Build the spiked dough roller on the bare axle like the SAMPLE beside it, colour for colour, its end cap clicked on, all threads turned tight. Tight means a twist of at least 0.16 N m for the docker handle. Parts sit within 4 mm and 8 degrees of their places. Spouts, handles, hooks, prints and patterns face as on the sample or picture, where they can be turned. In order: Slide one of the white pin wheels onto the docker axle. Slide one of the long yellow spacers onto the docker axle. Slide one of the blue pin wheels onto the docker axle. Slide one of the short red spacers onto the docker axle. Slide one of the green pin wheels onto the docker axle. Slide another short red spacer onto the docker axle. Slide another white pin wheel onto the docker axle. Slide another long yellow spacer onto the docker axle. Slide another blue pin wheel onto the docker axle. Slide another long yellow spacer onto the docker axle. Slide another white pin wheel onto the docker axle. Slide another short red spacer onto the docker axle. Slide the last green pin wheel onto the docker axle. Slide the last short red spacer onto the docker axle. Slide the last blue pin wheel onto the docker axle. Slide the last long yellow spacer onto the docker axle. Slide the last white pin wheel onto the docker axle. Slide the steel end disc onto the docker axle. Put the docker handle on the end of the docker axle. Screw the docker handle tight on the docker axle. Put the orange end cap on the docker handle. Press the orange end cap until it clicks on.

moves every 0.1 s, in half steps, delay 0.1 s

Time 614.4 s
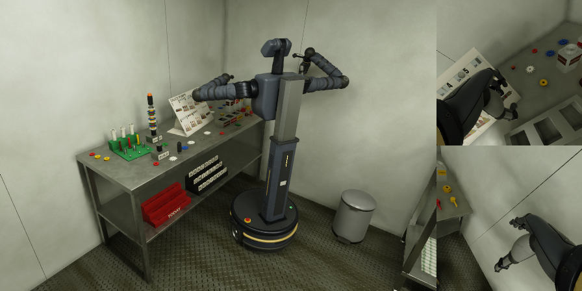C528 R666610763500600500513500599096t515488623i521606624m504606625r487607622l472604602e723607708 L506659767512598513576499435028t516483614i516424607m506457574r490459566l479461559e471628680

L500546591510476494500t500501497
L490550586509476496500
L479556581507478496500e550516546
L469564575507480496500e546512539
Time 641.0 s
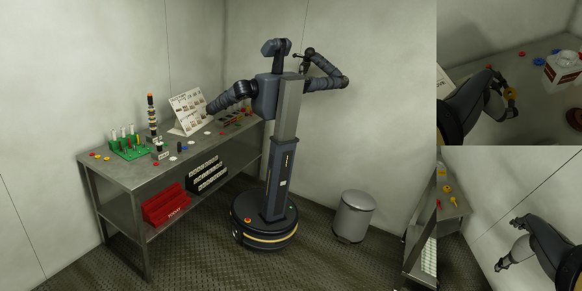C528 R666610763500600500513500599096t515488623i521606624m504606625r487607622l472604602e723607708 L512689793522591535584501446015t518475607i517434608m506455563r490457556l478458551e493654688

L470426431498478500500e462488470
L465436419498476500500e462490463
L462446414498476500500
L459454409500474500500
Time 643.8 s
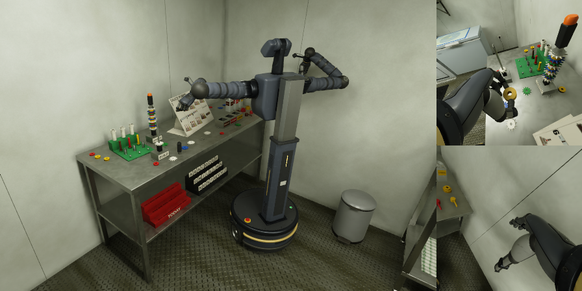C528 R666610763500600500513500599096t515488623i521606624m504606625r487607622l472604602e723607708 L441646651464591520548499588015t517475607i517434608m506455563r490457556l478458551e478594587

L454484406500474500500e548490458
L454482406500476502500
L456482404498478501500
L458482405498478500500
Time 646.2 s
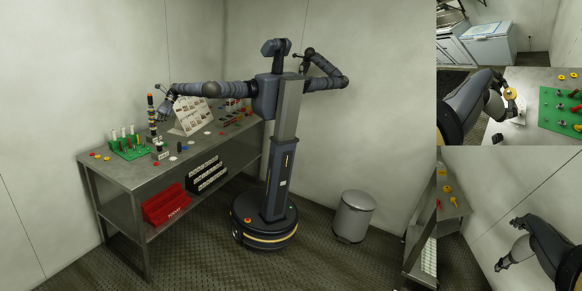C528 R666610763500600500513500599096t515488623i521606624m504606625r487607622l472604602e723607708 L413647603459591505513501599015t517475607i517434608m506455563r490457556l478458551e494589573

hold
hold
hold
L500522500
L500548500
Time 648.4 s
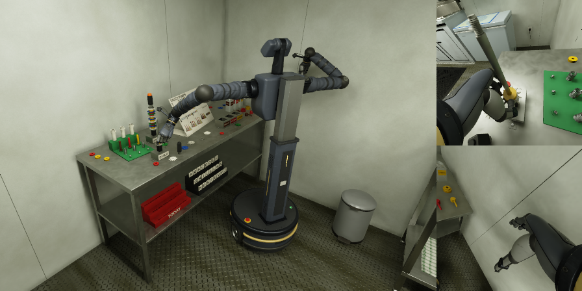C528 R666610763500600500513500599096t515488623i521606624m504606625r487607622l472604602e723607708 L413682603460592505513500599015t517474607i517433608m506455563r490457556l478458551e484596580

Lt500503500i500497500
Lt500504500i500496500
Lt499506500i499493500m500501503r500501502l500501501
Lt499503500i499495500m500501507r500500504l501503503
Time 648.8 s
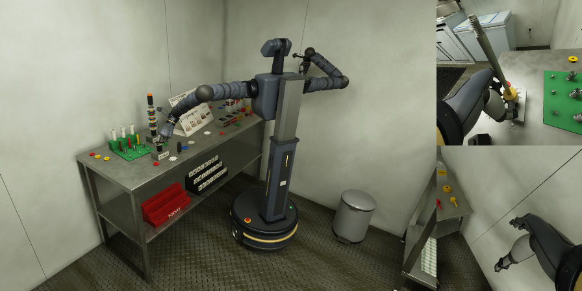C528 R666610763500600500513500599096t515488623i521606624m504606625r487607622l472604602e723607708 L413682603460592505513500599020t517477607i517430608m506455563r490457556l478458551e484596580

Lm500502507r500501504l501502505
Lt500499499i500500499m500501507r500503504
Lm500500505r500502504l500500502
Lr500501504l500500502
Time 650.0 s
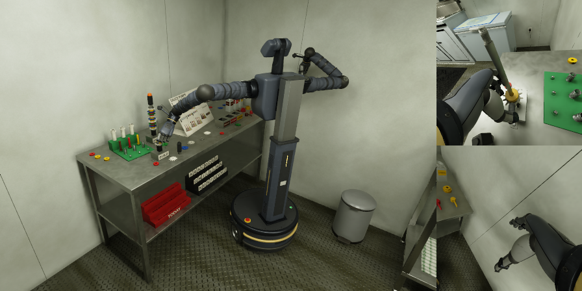C528 R666610763500600500513500599096t515488623i521606624m504606625r487607622l472604602e723607708 L415678603460592505513500599030t516484607i516422607m506456574r490460566l478461560e486595579

L560474499500502500500e543484470
L555468510500508500500e539488475
L545456528500514498500
L535438548501522496500
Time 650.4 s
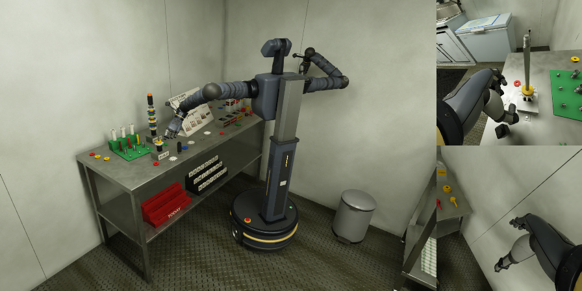C528 R666610763500600500513500599096t515488623i521606624m504606625r487607622l472604602e723607708 L427671604460592507517500599031t516485607i516421607m506456574r490460566l478461560e494592573

L526426560499528496500
L517422564499532498500
L507422564499534496500
L498420564499536496500
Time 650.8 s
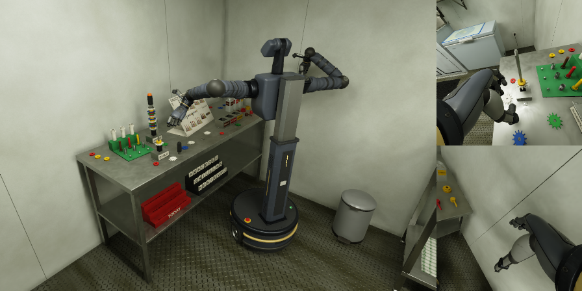C528 R666610763500600500513500599096t515488623i521606624m504606625r487607622l472604602e723607708 L432655618465593514538500592031t516485607i516421607m506456574r490460566l478461560e500587571

L491418562499538496500
L485416558499536496500e495500503
L481414551499532498500e488502507
L477410544499530498500e482498512
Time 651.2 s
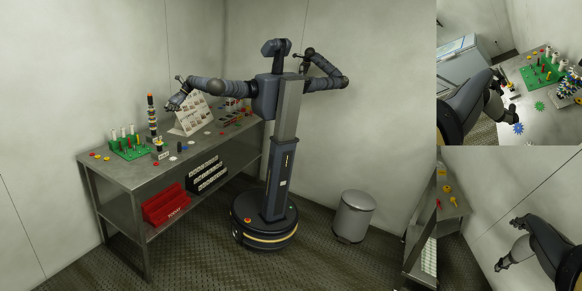C528 R666610763500600500513500599096t515488623i521606624m504606625r487607622l472604602e723607708 L430636632473594521562500578031t516485607i516421607m506456574r490460566l478461560e500585571

L476418531498524500500
L481436520500516500500
L487460509500508500500
L495484503
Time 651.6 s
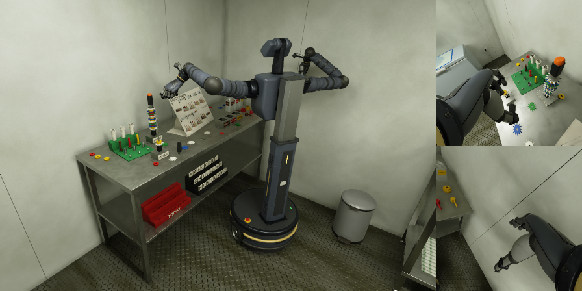C528 R666610763500600500513500599096t515488623i521606624m504606625r487607622l472604602e723607708 L426620638478594524573500568031t516485607i516421607m506456574r490460566l478461560e496584573

hold
L500500500
hold
B500500498
B500500491
B500500482
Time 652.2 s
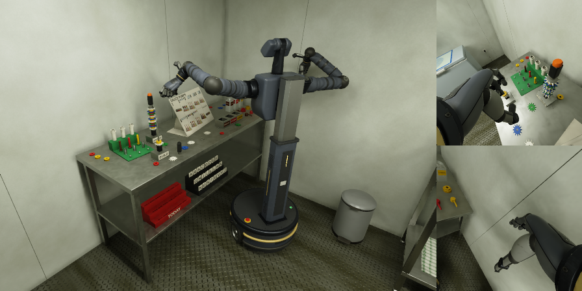C528 R666610763500600500513500599096t515488623i521606624m504606625r487607622l472604602e723607708 L426619638478594524574500567031t516485607i516421607m506456574r490460566l478461560e496584574

B500500472
B500500464
R502500499 L501500502500502500500 B500500456
B500500449
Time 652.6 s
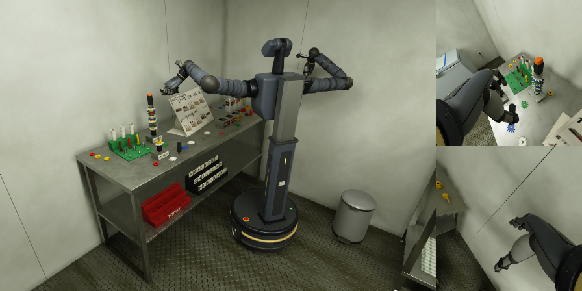C528 R675610757500600500521500598096t515488623i521606624m504606625r487607622l472604602e727607698 L426619652480594526579500561031t516485607i516421607m506456574r490460566l478461560e490584582

B500500442
L500498502 B500500436
R502500500 B500500431
B500500427
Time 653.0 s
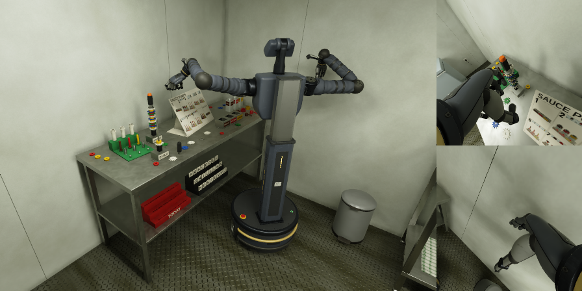C528 R694610742500600500538500593096t515488623i521606624m504606625r487607622l472604602e735607674 L430619682485594529589500546031t516485607i516421607m506456574r490460566l478461560e481584602

B500500423
R500500498 B500500421
L502500500 B500500420
B500500421
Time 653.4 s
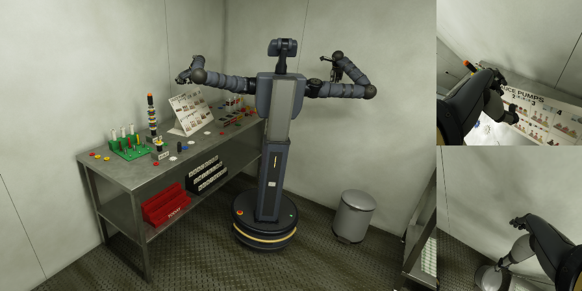C528 R714610717500600500558500581096t515488623i521606624m504606625r487607622l472604602e737607641 L443619721492594532597500524031t516485607i516421607m506456574r490460566l478461560e474584631

L500500500 B500500422
B500500424
B500500426
B500500431
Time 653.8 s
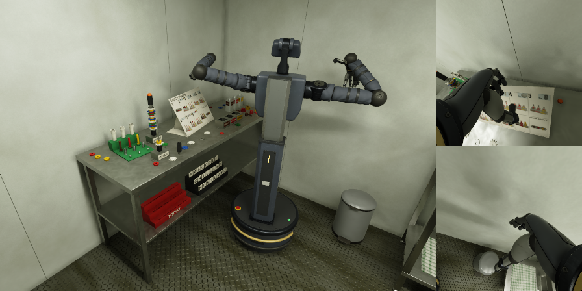C528 R728610687500600500576500565096t515488623i521606624m504606625r487607622l472604602e732607608 L466619757500594533600500500031t516485607i516421607m506456574r490460566l478461560e474584662

B500500436
B500500443
R500500502 L498500500 B500500450
B500500457
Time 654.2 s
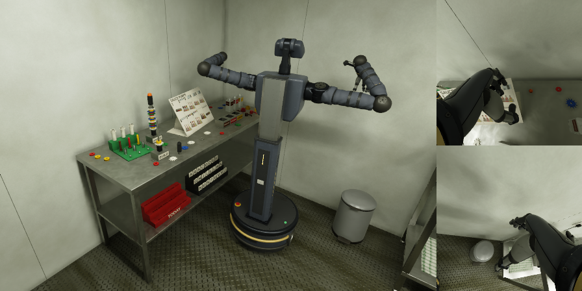C528 R733610660500600500588500548096t515488623i521606624m504606625r487607622l472604602e722607582 L491619781507594532598500480031t516485607i516421607m506456574r490460566l478461560e480584686

L499500498 B500500465
L499500498 B500500474
B500500483
R499500504 L496500499 B500500492
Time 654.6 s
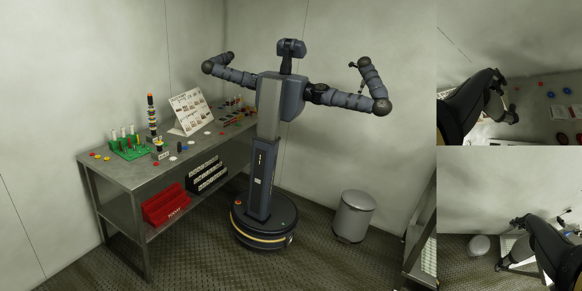C528 R734610645500600500592500538096t515488623i521606624m504606625r487607622l472604602e714607569 L506619792510594531595500469031t516485607i516421607m506456574r490460566l478461560e485584699

hold
hold
hold
R500500498
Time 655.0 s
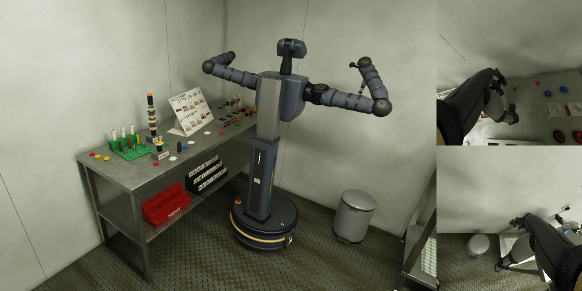C528 R734610644500600500593500537096t515488623i521606624m504606625r487607622l472604602e714607567 L508619793511594531595500467031t516485607i516421607m506456574r490460566l478461560e486584700

hold
hold
hold
R500506500 L500506500
R500518500e500518500 L500518500e500518500
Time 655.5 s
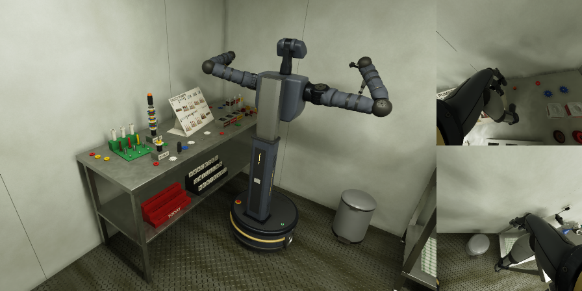C528 R734610644500600500593500537096t515488623i521606624m504606625r487607622l472604602e714607567 L508619793511594531595500468031t516485607i516421607m506456574r490460566l478461560e486584700

R500532500e501534502 L500532500e500536500
R500544500e500544500 L500544500e500544500
R500554500e495546495 L500554500e500544500
R500548500e497544497 L500548500e500542500
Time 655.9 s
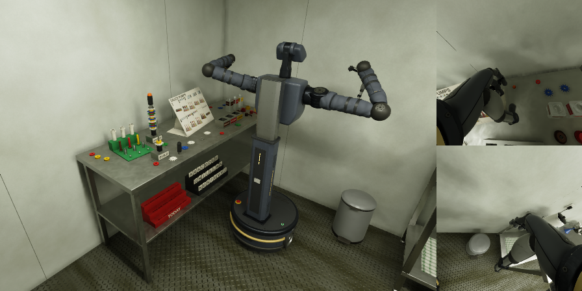C528 R734617643500600500593500537096t515488623i521606624m504606625r487607622l472604602e713613567 L508626793511594531595500468031t516485607i516421607m506456574r490460566l478461560e486590700

R500540500e500540500 L500540500e500540500
R500538500e500538500 L500538500e500540500
R500540500e500540500 L500540500e500540500
R500538500e501540502 L500538500e500540500
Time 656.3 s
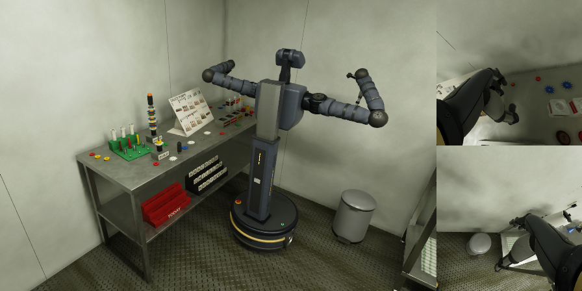C528 R734628643500600500593500537096t515488623i521606624m504606625r487607622l472604602e713623566 L508636793511594531595500468031t516485607i516421607m506456574r490460566l478461560e486600700

R500534500e503538503 L500534500e500540500
R500526500e506534508 L500524500e500536500
L500510500e500520500
hold
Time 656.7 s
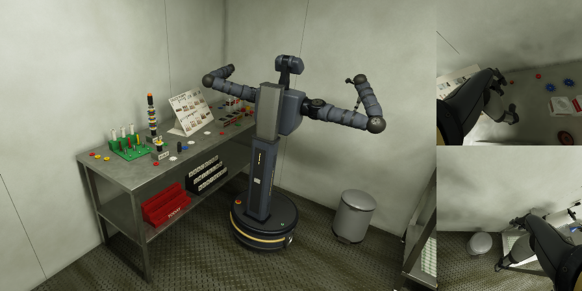C528 R734635643500600500593500537096t515488623i521606624m504606625r487607622l472604602e713631567 L508644793511594531595500468031t516485607i516421607m506456574r490460566l478461560e486608700

hold
hold
L500502500
L501504504
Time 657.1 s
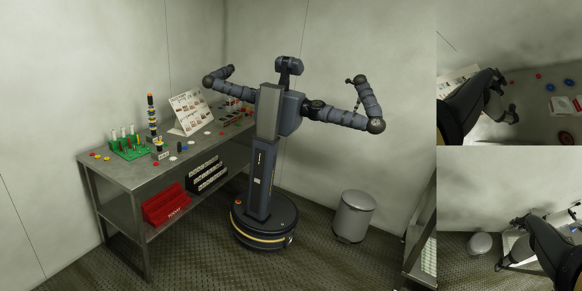C528 R734635643500600500593500537096t515488623i521606624m504606625r487607622l472604602e714632567 L508644793511594531595500468031t516485607i516421607m506456574r490460566l478461560e486609700

L505516522500504500500
L508530543500510500500
L510542565500516500500
L515550580500522500500
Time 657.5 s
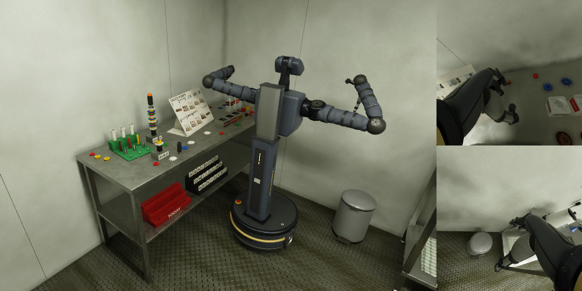C528 R734635643500600500593500537096t515488623i521606624m504606625r487607622l472604602e714632567 L509647798512594531593500464031t516485607i516421607m506456574r490460566l478461560e486610704

L515554588500526500500
L512552590500528500500
L512548590502532500500
L511544594502534500500
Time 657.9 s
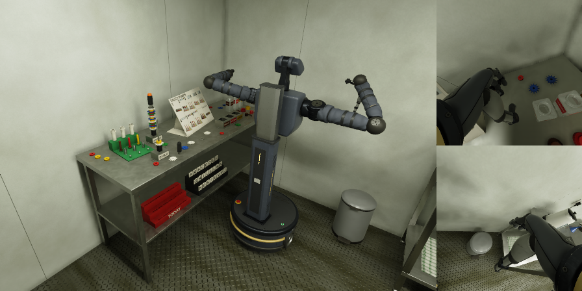C528 R734635643500600500593500537096t515488623i521606624m504606625r487607622l472604602e714632567 L512658816518595527585499447031t516485607i516421607m506456574r490460566l478461560e488614717

L509540595502534500500
L506538597502534500500
L504538598502534500500
L504542596502534500500
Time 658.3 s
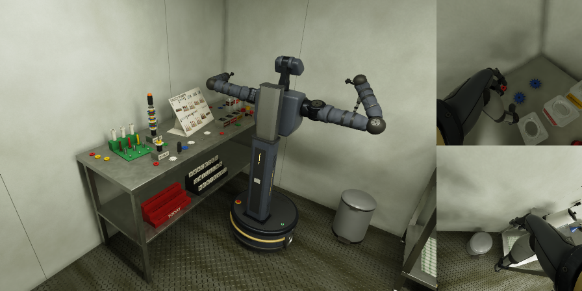C528 R734635643500600500593500537096t515488623i521606624m504606625r487607622l472604602e714632567 L515668837524595522568499427031t516485607i516421607m506456574r490460566l478461560e493621732

L507552586502532500500
L511564577502530500500
L515578562502526500500
L517582546502522500500
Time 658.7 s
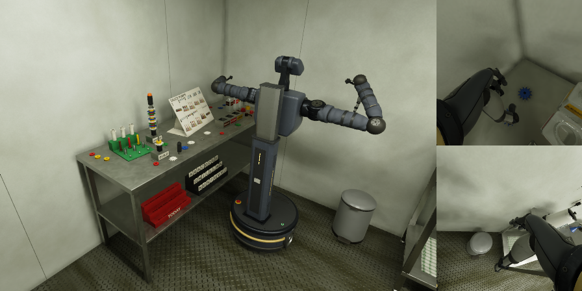C528 R734635643500600500593500537096t515488623i521606624m504606625r487607622l472604602e714632567 L517680856529595515548499412031t516485607i516421607m506456574r490460566l478461560e502630747

L513568528502516500500
L509546515502510500500
L507526506
L503512503500502500500
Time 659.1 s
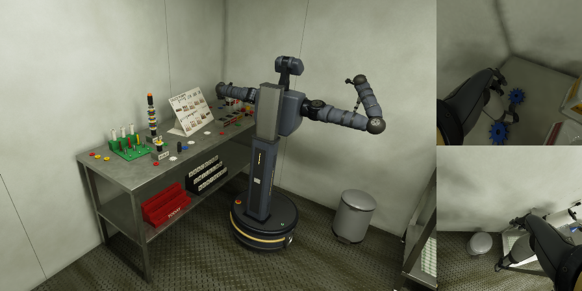C528 R734635644500600500593500537096t515488623i521606624m504606625r487607622l472604602e714632567 L520694863531595511536500407031t516485607i516421607m506456574r490460566l478461560e510637755

L501504502
hold
L500500500
hold
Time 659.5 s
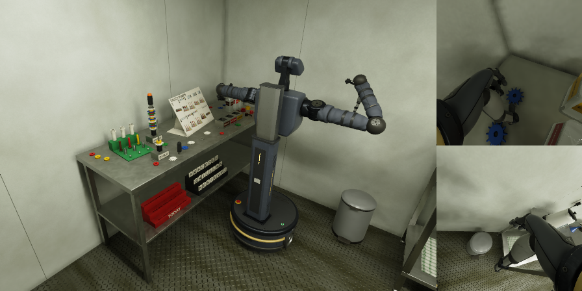C528 R734635643500600500593500537096t515488623i521606624m504606625r487607622l472604602e714632567 L521696863531595511535500406031t516485607i516421607m506456574r490460566l478461560e511638756

hold
L497516503
L496532507
L496542507
L497542505502500500500
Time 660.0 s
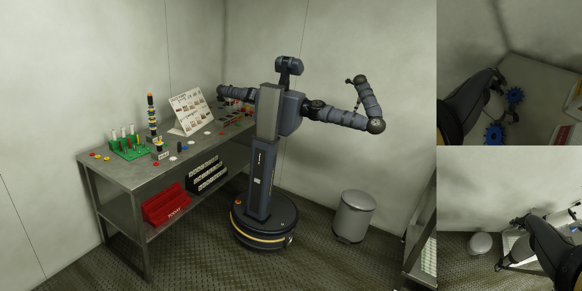C528 R734635643500600500593500537096t515488623i521606624m504606625r487607622l472604602e714632567 L520701864531594511535500406031t516485607i516421607m506456574r490460566l478461560e513640757

L498532501
L498520500
L500510500
hold
